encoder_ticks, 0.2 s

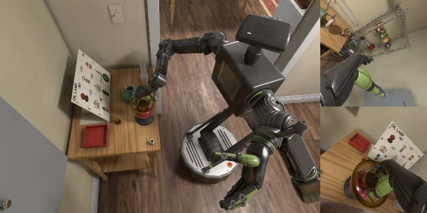R joints 58 42 -67 114 32 -94 80, 498 -178 166, 0 0 -100, 94 -33 0, 52, tips 17 14 124, 25 81 125, 6 81 125, -10 43 56, -22 42 51. L joints 109 78 -52 118 -129 96 -26, 439 443 678, 99 -13 3, -13 -92 38, 96, tips 15 12 123, 21 -106 124, 4 -106 125, -13 -107 122, -28 -104 102. Torso joints 447. Base. Camera 611 519 1195, -17 -52 -84, -95 33 -2
2712,2521,1284,3340,2412,973,2959,52,17,14,124,25,81,125,6,81,125,-10,43,56,-22,42,51,3290,2931,1459,3389,580,3136,1755,96,15,12,123,21,-106,124,4,-106,125,-13,-107,122,-28,-104,102,447,0,0,2048

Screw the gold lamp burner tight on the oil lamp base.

2709,2464,1291,3308,2381,852,3076,37,16,32,121,23,71,124,6,72,123,-11,43,56,-22,42,51,3291,2930,1460,3390,580,3138,1756,96,15,12,123,21,-106,124,4,-106,125,-13,-107,122,-28,-104,102,447,0,0,2048
